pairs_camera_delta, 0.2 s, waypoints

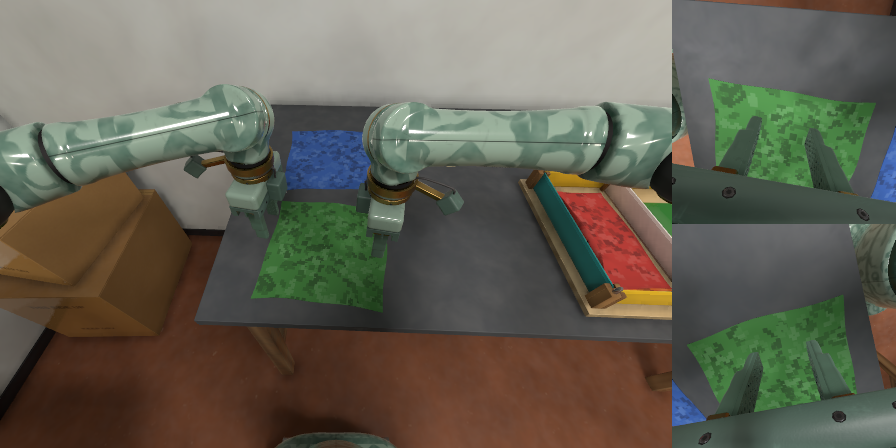R 78 25 509, 0 62 79, -20 77 -60, 46. L -127 -7 534, -1 62 79, 20 -77 61, 46. Base. Head 0 52. Camera 517, 0 -62 -79

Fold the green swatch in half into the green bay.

R: position x=+12 y=-3 z=+28 rotation rx=-0.1 ry=-2.5 rz=-4.0 | L: position x=+4 y=+10 z=+18 rotation rx=+0.0 ry=-2.8 rz=-3.7
